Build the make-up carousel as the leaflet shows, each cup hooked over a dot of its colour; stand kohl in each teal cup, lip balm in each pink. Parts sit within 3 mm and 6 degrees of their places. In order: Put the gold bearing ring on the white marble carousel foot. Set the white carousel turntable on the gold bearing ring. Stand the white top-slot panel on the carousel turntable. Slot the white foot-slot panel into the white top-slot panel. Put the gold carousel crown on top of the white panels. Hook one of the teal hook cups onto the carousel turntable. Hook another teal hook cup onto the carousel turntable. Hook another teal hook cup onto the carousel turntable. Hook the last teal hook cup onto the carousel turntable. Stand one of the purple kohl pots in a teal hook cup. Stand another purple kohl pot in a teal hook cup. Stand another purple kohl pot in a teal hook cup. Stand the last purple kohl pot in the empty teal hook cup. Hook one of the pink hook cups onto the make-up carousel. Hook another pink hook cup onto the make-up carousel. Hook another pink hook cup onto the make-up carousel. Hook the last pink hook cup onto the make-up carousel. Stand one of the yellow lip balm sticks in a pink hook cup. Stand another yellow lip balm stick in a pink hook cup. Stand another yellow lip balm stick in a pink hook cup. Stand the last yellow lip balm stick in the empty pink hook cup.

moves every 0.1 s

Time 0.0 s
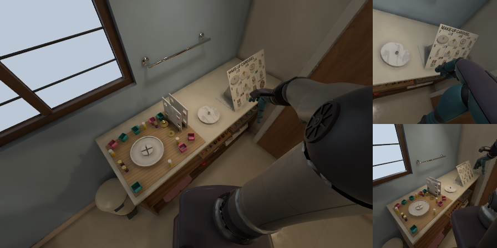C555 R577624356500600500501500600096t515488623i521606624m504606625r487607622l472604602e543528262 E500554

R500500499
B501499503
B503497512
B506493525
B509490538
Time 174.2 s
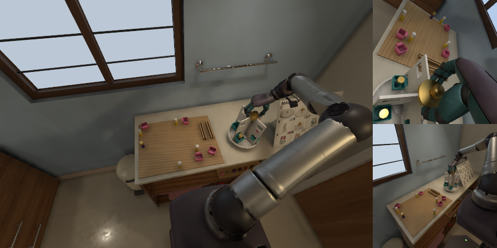C553 R593654383500600501400500507049t516513624i524579625m506578625r490542556l478542551e599574305 E489552

R499499498499482500500
R499499499499488500500
hold
R500499499500497500500
hold
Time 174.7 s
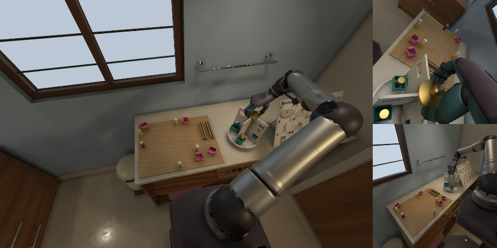C553 R593654382500600500401500486049t516513624i523579625m506578625r490542556l478542551e598577309 E489552

hold
hold
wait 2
R498499498
hold
Rt499515498
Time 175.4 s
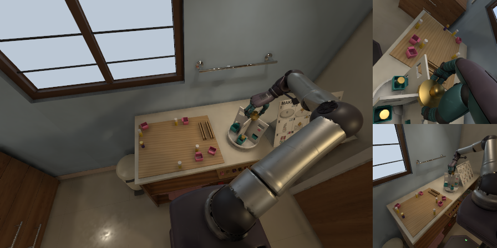C553 R593654382500600500401500486049t515513624i524578625m506578625r490542556l478542551e598577309 E489552

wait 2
R499498499t500507499i500496500m500496499
R499497499t501500500i500500501m500499500
Rt500498500i500502500m500502500
Rt500496500i500504500m500504500
Rt500493500i500508499m500510500r500499502l500499502
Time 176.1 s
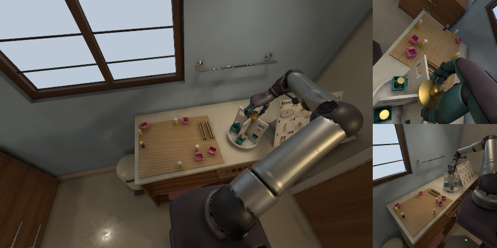C553 R593653382500600500401500486053t515511624i524580626m506579626r490542556l478542551e598577309 E489552

Rt500494500i500507500r500497503l500499504
Rt500497500m500505500r500498506l500499503
Ri500501500r500499504l501499505
R499495498r500500503
R499488498r500500502l501499504
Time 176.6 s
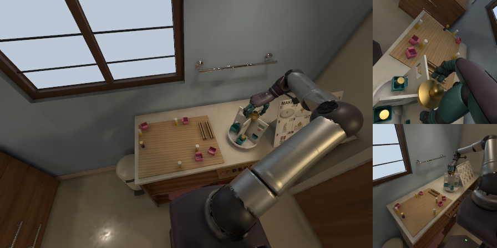C553 R593653382500600500401500486067t515506624i524587625m506588626r490540562l479540557e598577309 E489552

R494478497500503498500r500500502l500500502
R484468495499508495500r500500502
R467463491497515492500t500513500i500487500m500488500r500500503l500500501
R448462488496523491500
R431468487495530492500t500512500i500488500m500488499
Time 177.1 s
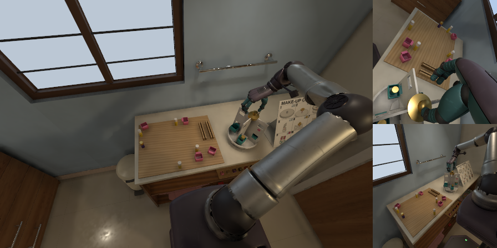C553 R585642380507600497400506499048t515515624i524577625m506579626r490540566l478539560e592564303 E489552

R420478487495533495500t500504500
R415489489495534499500t500502500i500497500m500495500
R414500491496533502500t500502500i500498500
R414508492498532505500t500499500i500499500m500501500
R415514493499531506500t500505499i500497499m500498499r500500499l500500499
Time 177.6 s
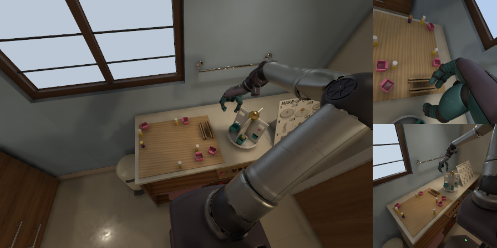C553 R557637377507599488408511538037t515520624i524572625m506572625r490540566l478539560e577546295 E489552

R415518493500531507500t500503500i500499500m500499500r500501500l501500500
R416521493500530506500t500505500i500498500m500497500r500500499
R416524493499529506500t500508499i500497500m500496499r500500498l500500498
R416525493498529506500t500499500i500501500m500501500r500500501l500499500
R418527494497528506500r500500501l500500501
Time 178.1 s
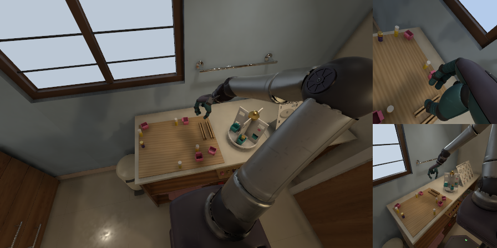C553 R519646374492599486434506575027t515527624i524568625m506569624r490540565l479539558e564540296 E489552

R420528494496528506500l500500501
R423528494496526505500
R427527493496525505500
R431526493496524505500
R433528493496524506500
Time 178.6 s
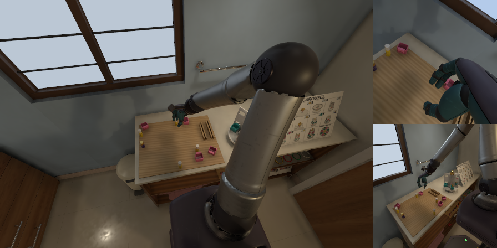C553 R488657372480597484465508593034t515522624i524571625m506571625r490540566l478539560e542540306 E489552

R432530493496524507500
R430534492498526508500
R428538491500528509500
R427543489503529510500e413531508
R429546488507530510500
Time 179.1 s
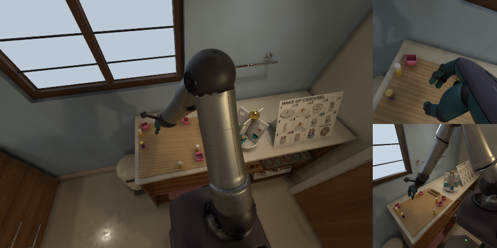C553 R460671370464593492499509600034t515522624i524571625m506572625r490540566l478539560e511546312 E489552

R436547488511529509500
R445546488514526508500
R458540489514522506500
R469532490512517504500
R481521493509511502500
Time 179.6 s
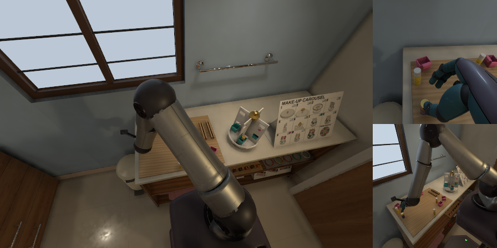C553 R438688367456588520533495594034t515522624i524571625m506572625r490540566l478539560e484565313 E489552

hold
hold
hold
hold
hold
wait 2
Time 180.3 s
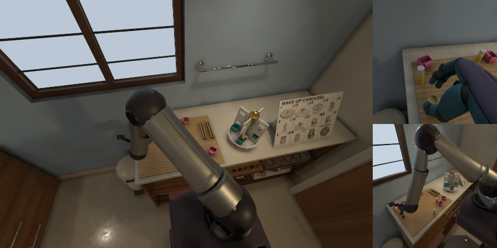C553 R435691366457586526538491592034t515522624i524571625m506572625r490540566l478539560e479569313 E489552

R503499500
hold
hold
hold
hold
R502508498t500501500
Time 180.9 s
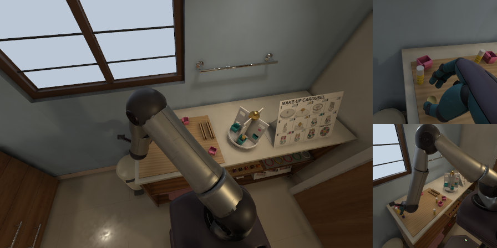C553 R436691367457586526538491592034t515522624i524571625m506572625r490540566l478539560e479569313 E489552

R503516497t500505500i500498500m500498500r500500499l501500499
R503523496t500504500i500497500m500496500r500501500l501500500
R502522497i500499500m500498500r500500499
R502516498t500503500i500496500m500496500r500500501
R501508499499501500500t500505500i500493500m500494500
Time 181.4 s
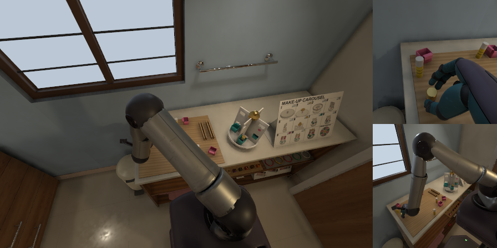C553 R437699366457586526537491592025t515527624i524567625m506567625r490540566l479539559e477575315 E489552

Rt500504499i500498499m500498499r500500499l500500499
R502500499500500500500t500503500i500497500m500496500r499500500l499500500
Rt500503500i500496500m500496500
Ri500497501m500496501l500500501
Rt500499500i500501500m500501500
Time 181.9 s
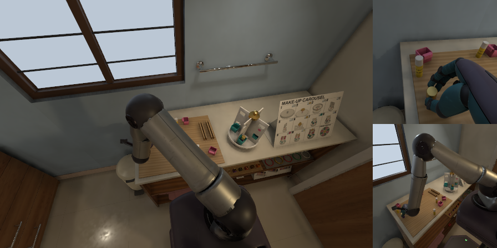C553 R437699366457586526538491592017t515530624i524563626m506562626r489540566l478539560e477575315 E489552

Rt500504499i499500499m500499499r501500499l501500499
Rt500507498i499498499m500498498r501500497l501500497
hold
R504497500500502501500i500496499m500497499r500500497l501500497
R511493501502504502500t500505499r500500497
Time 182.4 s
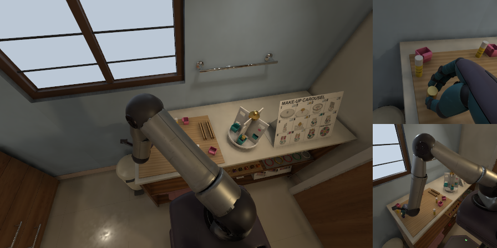C553 R437699366457586526538491592017t515531624i524563625m506563625r490540563l479539556e477575315 E489552

R523489502504508503500r500500497l500500498
R538486503506513504500r500500497l500500498
R553484505507520504500
R565483507508526504500t501506498r500501498l500501498
R574483509507530504500
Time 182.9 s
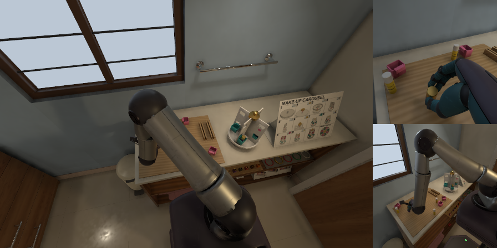C553 R452694368459582541556487582017t515531624i524563625m507563625r491540559l479539554e479572316 E489552

R578483510506533504500
R580484511504535503500m500497499r499501499l500501499
R581486512503537503500
R581486513501539503500
R581485513500540503500
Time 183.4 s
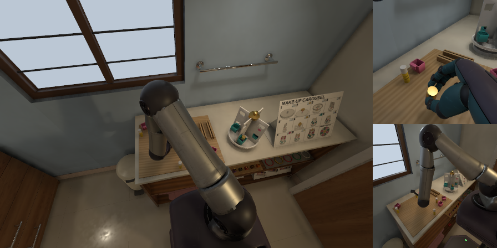C553 R487687374483577561590487541016t515531624i524563625m507563625r490541558l478541552e487568319 E489552

R580484513500540503500
R579482513499541503500
R579481514499541503500
R578479514499542504500
R578478514499542505500
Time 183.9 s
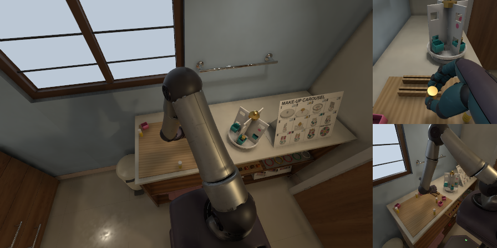C553 R520680380515578561599492486016t515531624i524563625m507563625r490541558l478541552e501563325 E489552

R578477514499542505500
R580479515499541505500
R581482516498539504500
R581487516496537504500
R581493516494534503500
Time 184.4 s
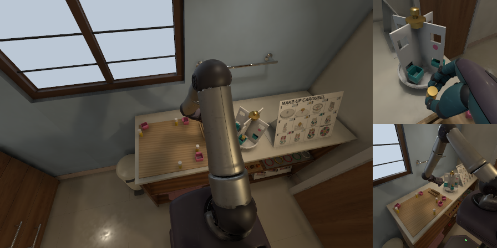C553 R549673385538580546580496440016t515531624i524563625m507563625r490541558l478541552e520561331 E489552

R577498515494530503500
R570503513493525503500e537526522
R558504510494519503500
R544505508495513502500
R530504505497508501500
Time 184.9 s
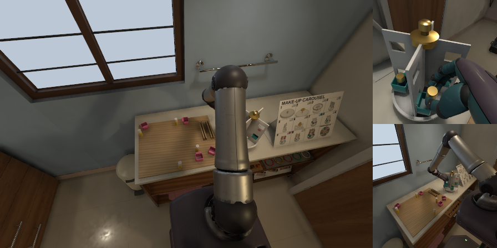C553 R576674389547586522555492417016t515531624i524563625m507563625r490541558l478541552e534570338 E489552

hold
R507501500499502500500
hold
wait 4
R499499499
hold
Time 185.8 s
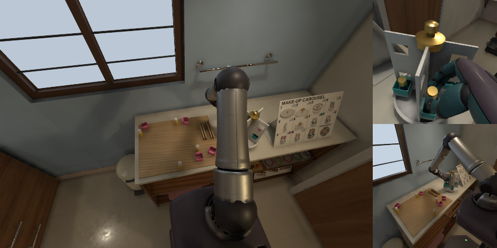C553 R579675390547586520553491415016t515531624i524563625m507563625r490541558l478541552e537572340 E489552

hold
R499505499499500502500
R500510500
R500515500499500502500
R500517499
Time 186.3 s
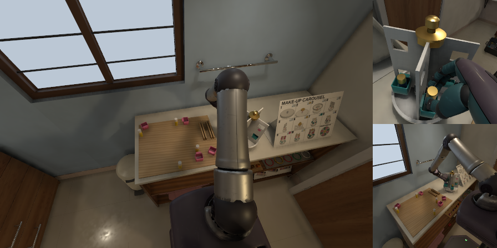C553 R579677390546587519553491416016t515531624i524563625m507563625r490541558l478541552e537574341 E489552

R500518499
R500517499
R501516499
R501514499
R501510499
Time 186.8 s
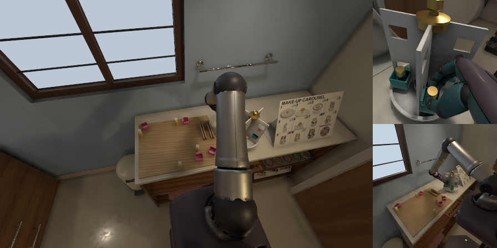C553 R579684390545587519553491416016t515531624i524563625m507563625r490541558l478541552e537578343 E489552

hold
hold
R500500499
hold
hold
R500500499500499501500t500503500i500499500m500498500
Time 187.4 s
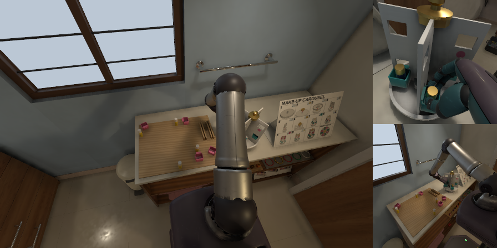C553 R579686390545587519553491416016t516531624i524563625m507563625r490541558l478541552e537580344 E489552

Rt499500500i500499500m500499500
R500500499500498500500t500498500i500502500m500502500
R500500499500499500500t500496500i500504500m500504500
Rt500496500i500505500m500505500
Rm500505500r500500501l500500501
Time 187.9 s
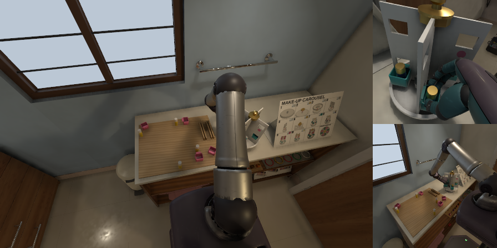C553 R579686390545587520554491416025t515527624i524567625m507567625r490541558l478541552e537579344 E489552

Rt500497500i500502500r500498503l501498503
Ri500501500l501497503
Ri500501500r500498503l501498503
R501499499500501499500t500499500r500500502
R501498499500502499500t500511500i500489500m500489500r500501505l500501504
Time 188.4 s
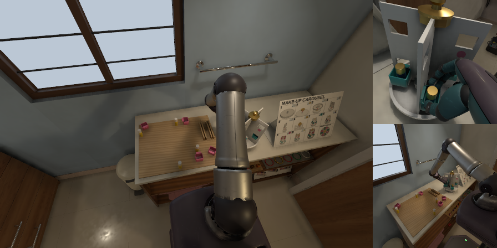C553 R579686390545587519554491416029t515525624i524569625m507569625r490539562l479538556e538579344 E489552

R501499499501503500500t500503500i499499500m500499500r500501504
Rt500502500i499497500m500497500
Rt500499500i499499500m499499500
R500499499500500500500t500505499i500495499m499495499r500500499
Rt501507499i500494499m500495499r500500497l500500497
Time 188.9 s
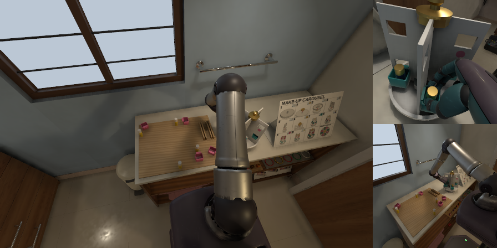C553 R579686390545587519552491415018t515530624i524563625m506563625r490540565l479539559e538580344 E489552

Rt500499500i500497500m500495500r500500501l500500501
R500499499500499500500t500501500i500499500m500499500r500500501l500500501
R501496499t500506498i499498499m500498499r500501499l501500500
R500491499t501509498m500500499r500500497l501500497
R500484499t501509498i500497499m500497499r500500497
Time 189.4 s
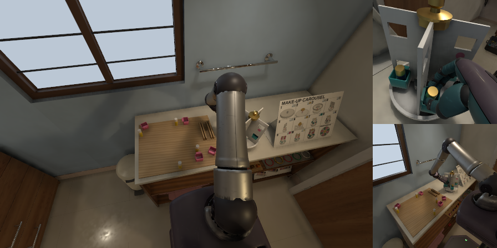C553 R579685390545587519553491415017t515530624i523562625m506562625r490540564l479539558e538579343 E489552

R500478499t501507499r500500497l500500497
R500475499r500500497
R501475499i499496499l500500498
R501480499r500501497l500501498
R501487499
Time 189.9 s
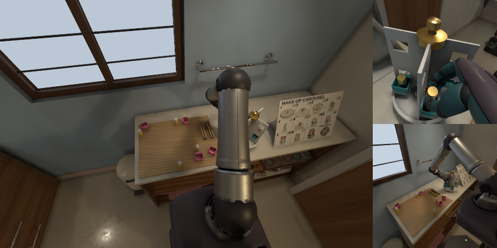C553 R579676390545587519553491415016t515531624i524562625m506562625r490540560l479540554e538573340 E489552

R500494499
Rr500501499l500501498
hold
hold
R501501499500500502500
R501503498500500505500
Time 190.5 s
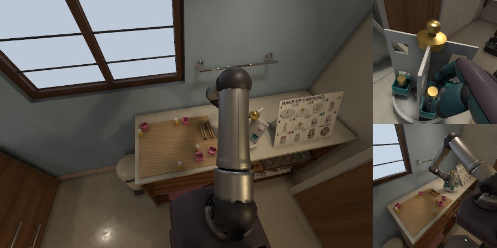C553 R579675390544588519553492415016t515531624i524562625m506562625r490542558l478541552e538572340 E489552

R501506498499500507500e507499499
R501509498499500508500e507501500
R501512498
R501515498
R501517499
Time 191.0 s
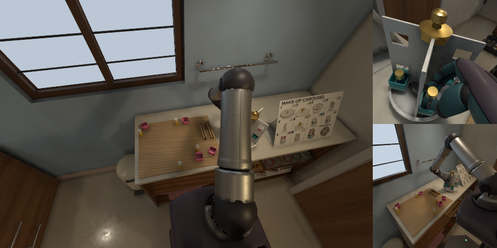C553 R579679389538591518553495415016t515531624i524562625m506562625r490542558l478541552e541573340 E489552

R500517499
R500517499
R500514499
R500510499
hold
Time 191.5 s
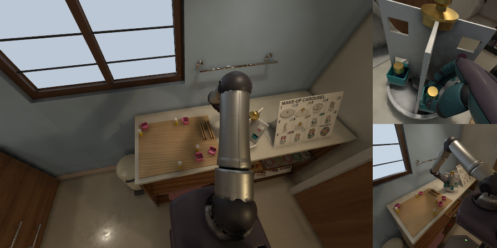C553 R579686389538591518553495415016t515531624i524562625m506562625r490542558l478541552e541577342 E489552

hold
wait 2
R500500499500499500500t500504499i500499500m500498499
R500500499500498500500t501500500i500499500m500499500
Rt500498500i500502500m500502500
Rt500496500i500504500m500504500
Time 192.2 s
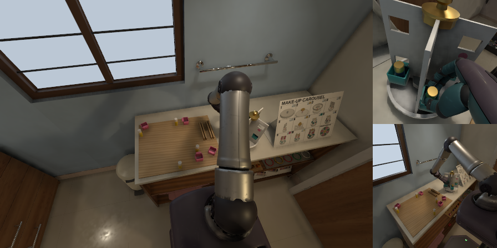C553 R579686390537591519554495416018t516529625i524563625m506562626r490542558l478541552e541577342 E489552

Rt499493500i500507500m500509500r500500502l500500501
Rt500495500m500507500r500499504l501498503
Rt500497500m500504500l501498505
Rr500500504
R501495498r500501503l500500503
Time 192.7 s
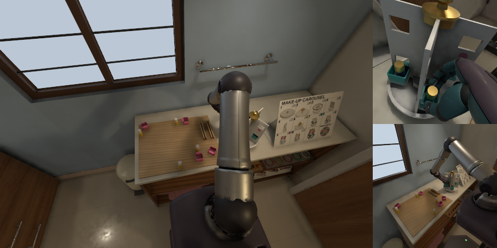C553 R579686390537591519555495416031t515524624i524569625m506569625r490541562l479539556e541577342 E489552

R500488498r500500502l500500503
R492482495501498500500r500500502l500500502
R476480491503495499500l500500502
R458482482505489498500t500489500i500512500m500512500r500499501
R442485473507483497500t500487500i500513500m500513500r500499501
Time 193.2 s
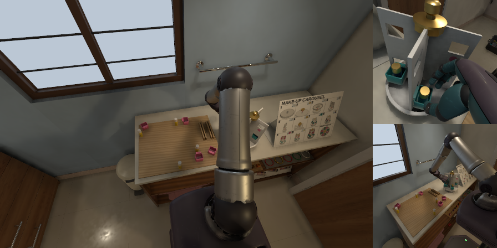C553 R573680387537590523558496419036t515522625i524572626m506572626r490541565l479539559e537570339 E489552

R435492461508476497500t500489500
R434501450509469499500e454463467
R438510441508464501500
R442517436507460503500
R445521434505458503500
